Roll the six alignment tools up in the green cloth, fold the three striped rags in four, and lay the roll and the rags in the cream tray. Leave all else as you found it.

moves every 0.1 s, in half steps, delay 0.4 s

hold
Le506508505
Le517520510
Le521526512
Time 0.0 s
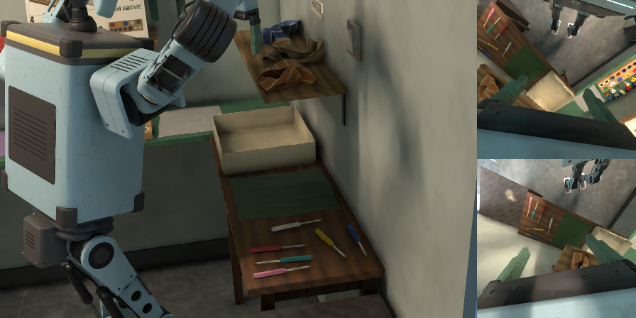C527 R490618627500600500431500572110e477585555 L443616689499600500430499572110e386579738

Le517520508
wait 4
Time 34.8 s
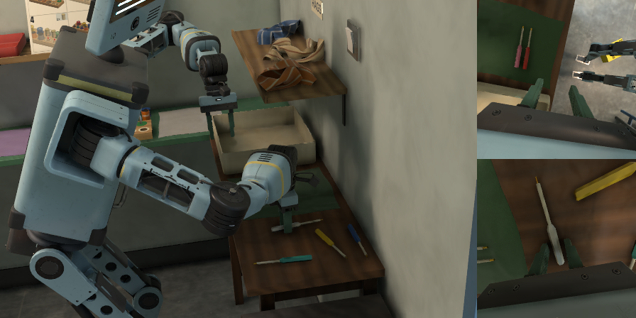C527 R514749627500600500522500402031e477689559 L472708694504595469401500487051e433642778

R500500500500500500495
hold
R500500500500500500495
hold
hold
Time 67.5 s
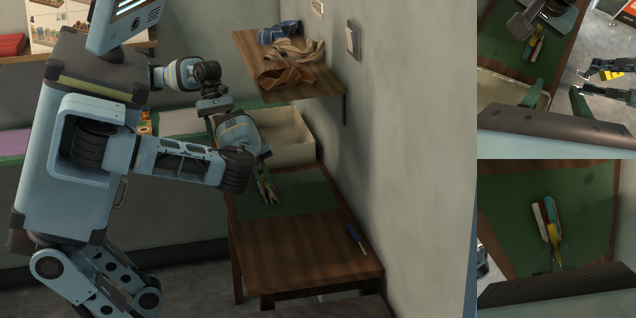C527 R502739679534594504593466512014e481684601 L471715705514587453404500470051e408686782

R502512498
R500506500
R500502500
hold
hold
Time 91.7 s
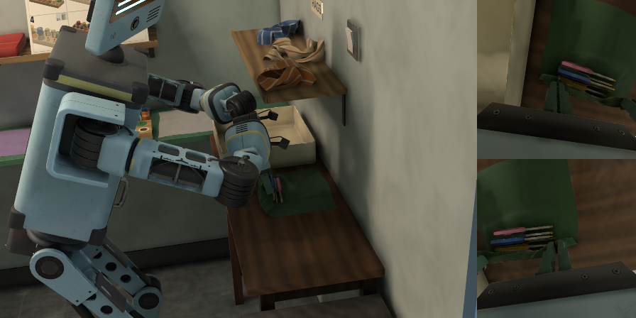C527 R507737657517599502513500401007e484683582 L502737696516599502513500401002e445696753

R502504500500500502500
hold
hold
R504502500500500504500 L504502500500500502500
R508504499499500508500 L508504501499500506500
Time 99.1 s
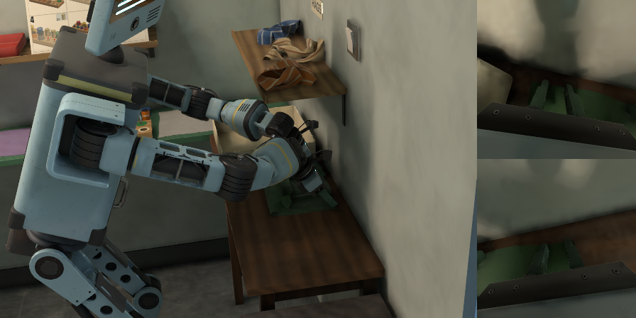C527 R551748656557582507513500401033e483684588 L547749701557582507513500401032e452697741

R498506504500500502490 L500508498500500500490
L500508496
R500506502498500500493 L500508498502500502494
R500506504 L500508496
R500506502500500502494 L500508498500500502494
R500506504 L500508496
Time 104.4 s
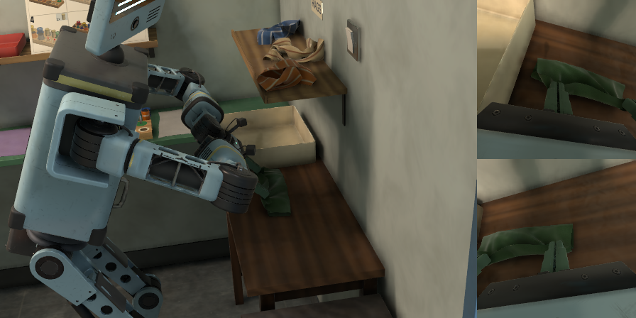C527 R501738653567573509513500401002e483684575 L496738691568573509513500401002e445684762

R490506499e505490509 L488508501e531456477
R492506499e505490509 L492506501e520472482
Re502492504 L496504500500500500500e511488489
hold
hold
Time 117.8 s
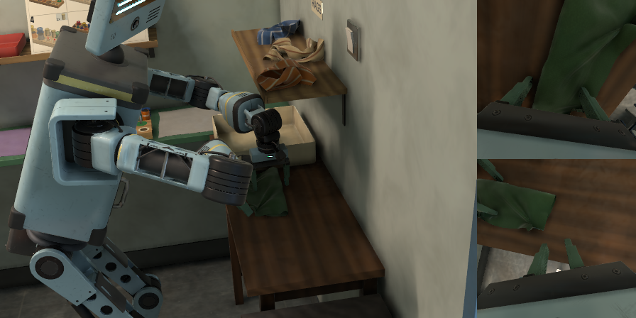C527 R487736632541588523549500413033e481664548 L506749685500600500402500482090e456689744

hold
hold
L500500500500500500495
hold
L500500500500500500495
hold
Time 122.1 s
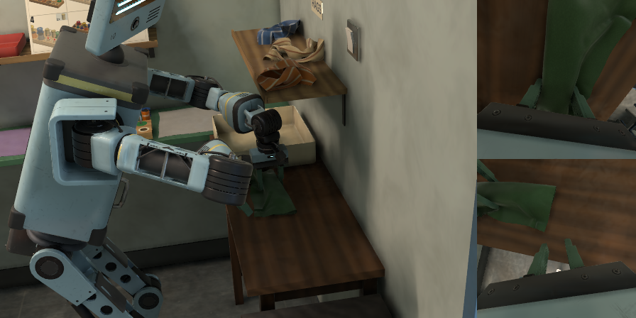C527 R487736632541588523549500413033e481664548 L505749685500600500402500482053e456689744

hold
hold
hold
hold
hold
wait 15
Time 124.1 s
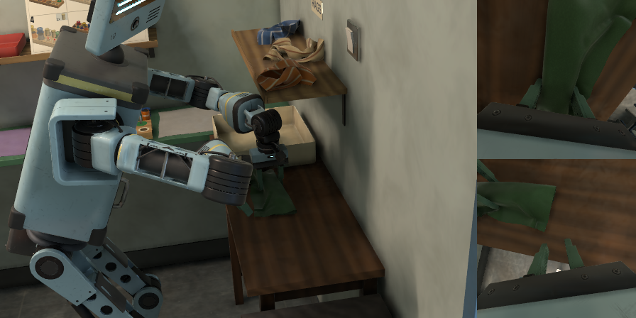C527 R487736632541588523549500413033e481664548 L505749685500600500402500482053e456689744

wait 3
L500500500500500500495
hold
hold
L500500500500500500497
hold
hold
L500500500500500500495
hold
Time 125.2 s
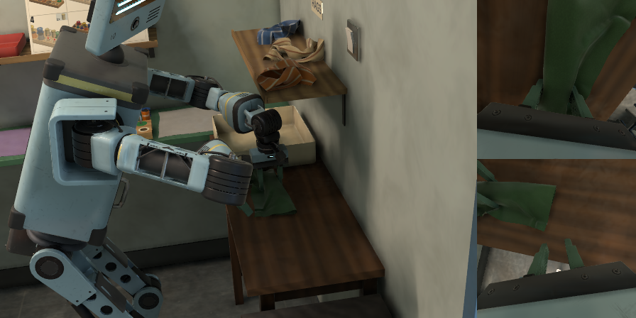C527 R487736632541588523549500413033e481664548 L505749685500600500402500482045e456689744

L500500500500500500495
hold
L500500500500500500495
hold
hold
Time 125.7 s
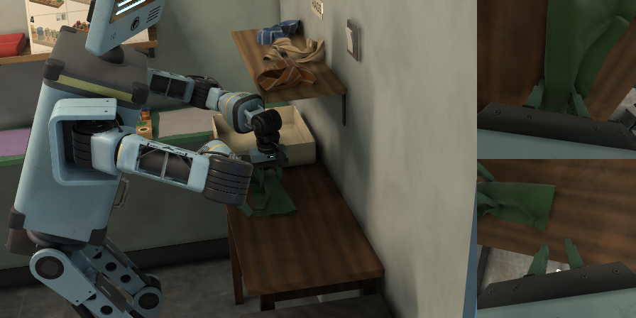C527 R487736632541588523549500413033e481664548 L505749685500600500402500482041e456689744

hold
hold
hold
hold
hold
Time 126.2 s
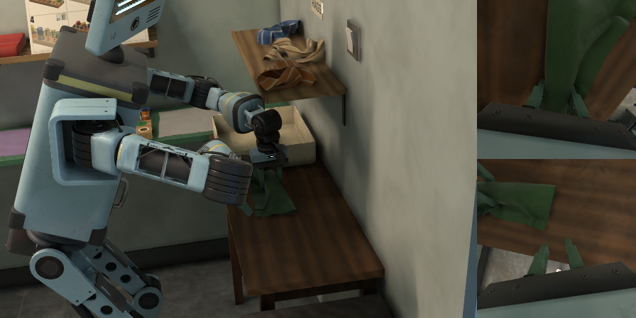C527 R487736632541588523549500413033e481664548 L506749685500600500402500482041e456689744

hold
hold
hold
hold
hold
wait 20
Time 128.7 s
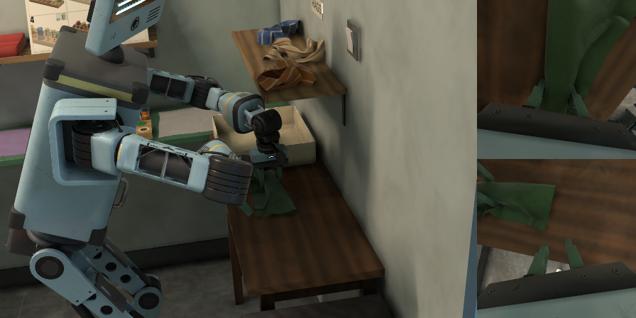C527 R487736632541588523549500413033e481664548 L505749685500600500402500482041e456689744

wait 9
L500494500500502498500
L500488500501502494500
L500480500501502490500
L500474500500502486500
L500472500502502482495
L500472500502502480500
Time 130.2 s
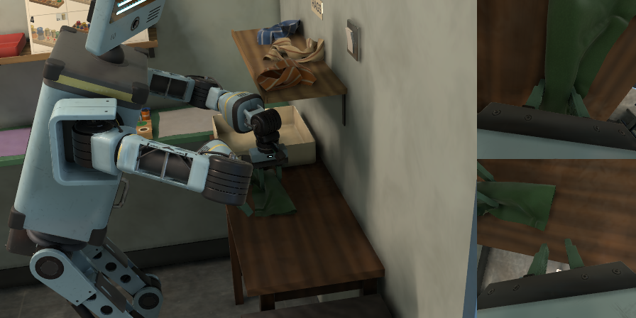C527 R487736632541588523549500413033e481664548 L506748685502600501402502483041e455688745

L498470500502502478496
L498470502505502474500
L498470500506502468500
L498472502506502468500
L498482500504502480500
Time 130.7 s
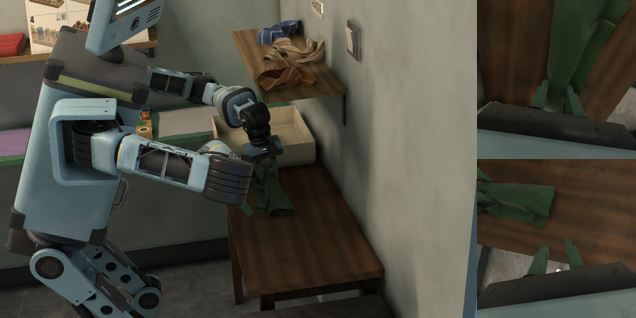C527 R487736632541588523549500413033e481664548 L505741685519598502403519485028e454686750

hold
L500500500500500500500
hold
L500500500500500500509
L502502500499500506500
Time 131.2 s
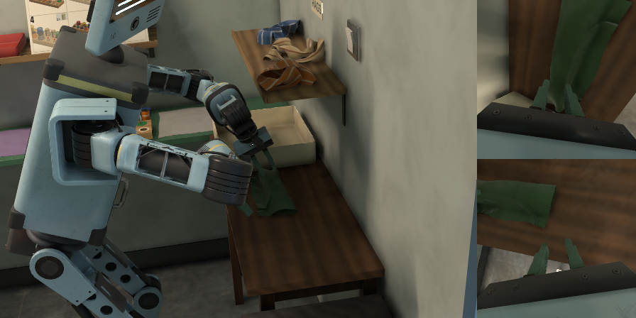C527 R487736632541588523549500413033e481664548 L505735686539592505409539487028e452685753

L502504500498500514523
L504508498498500522500
L504510498497500528522
L504510498496500532500
L506512501494502534515
L504514498495502530500
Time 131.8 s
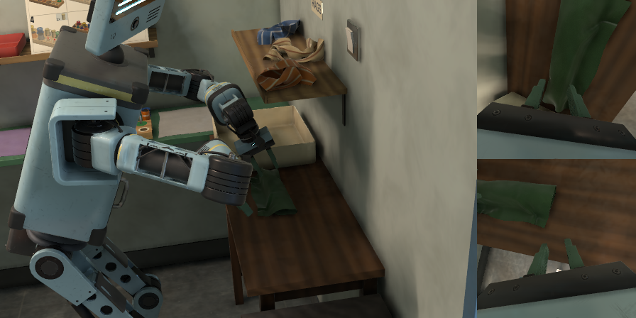C527 R487736632541588523549500413033e481664548 L505736686532595504406533487054e453685752

L504514500497500524500
L502514498498500514500
L502516500
L500518500
L500518500500500500500
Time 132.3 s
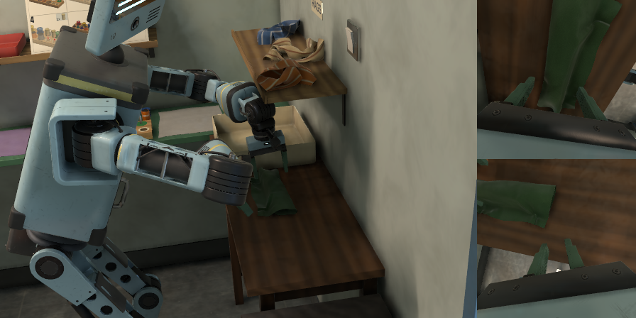C527 R487736632541588523549500413033e481664548 L507739685504600500401504487083e457684746

L500520500
L502520500
L502520502
L500522500
L500520500
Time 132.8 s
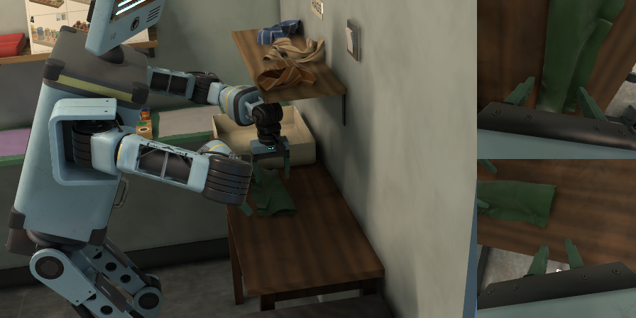C527 R487736632541588523549500413033e481664548 L507743685500600500401500487083e457686745

L500514500
L500508500
hold
hold
hold
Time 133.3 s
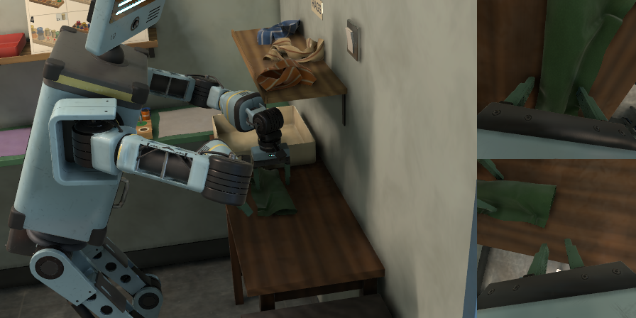C527 R487736632541588523549500413033e481664548 L507749685500600500401500487083e456688744

L500498500500500500494
hold
hold
L500500500500500500496
hold
L500500500500500500494
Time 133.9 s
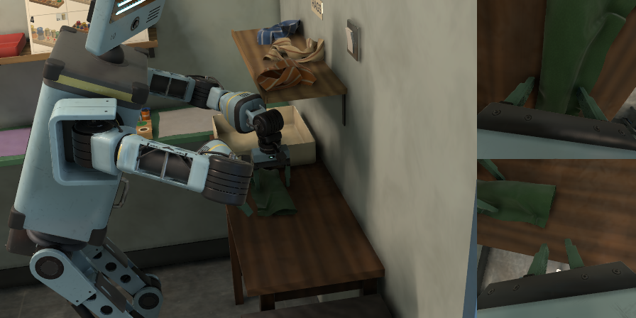C527 R487736632541588523549500413033e481664548 L507750685500600500401500487077e456688744

hold
L500500500500500500496
hold
hold
L500500500500500500494
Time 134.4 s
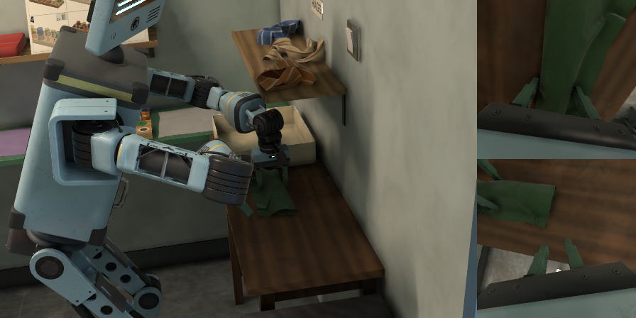C527 R487736632541588523549500413033e481664548 L507749685500600500401500487067e456688744

hold
L500500500500500500495
hold
hold
hold
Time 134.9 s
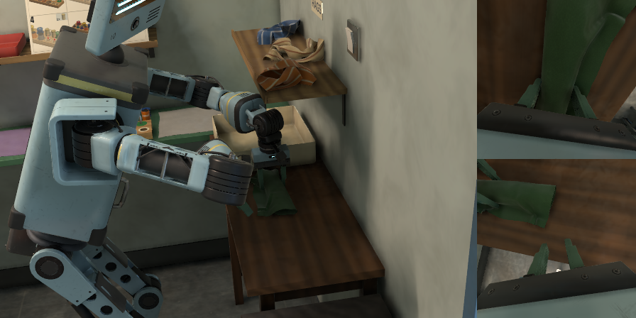C527 R487736632541588523549500413033e481664548 L507749685500600500401500487057e456688744

L500500500500500500494
hold
L500500500500500500496
hold
hold
hold
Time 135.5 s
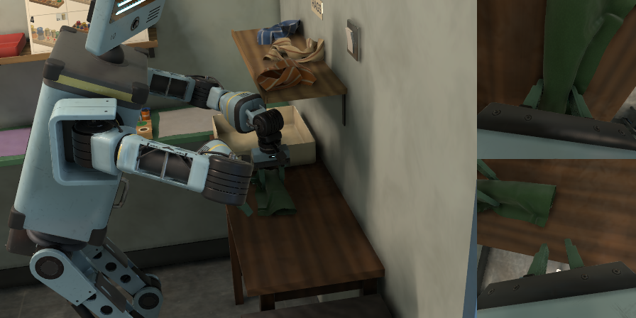C527 R487736632541588523549500413033e481664548 L507749685500600500401500487046e456688744

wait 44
L502500500500500500494
hold
L500500500
L500502500500500500494
hold
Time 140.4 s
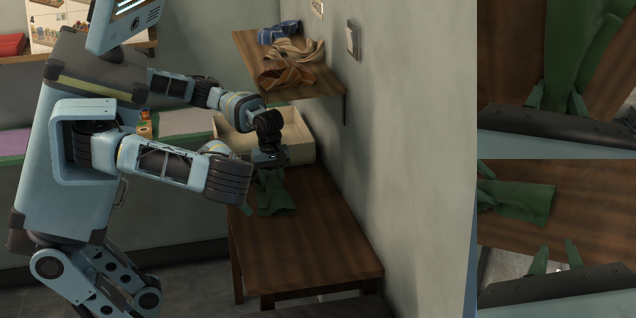C527 R487736632541588523549500413033e481664548 L507749685500600500401500487042e456688744

hold
L500500500500500500494
hold
L500502500500500500494
hold
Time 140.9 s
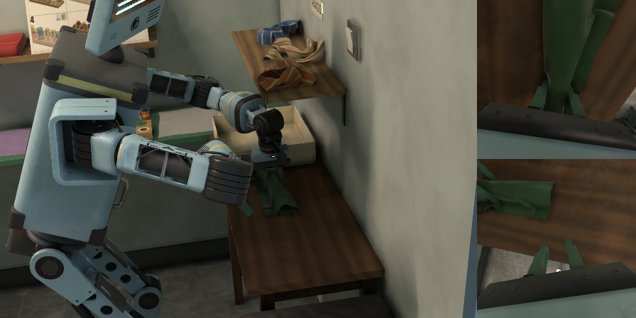C527 R487736632541588523549500413033e481664548 L507750685500600500401500487031e456688744

L500500500500500500494
hold
hold
hold
hold
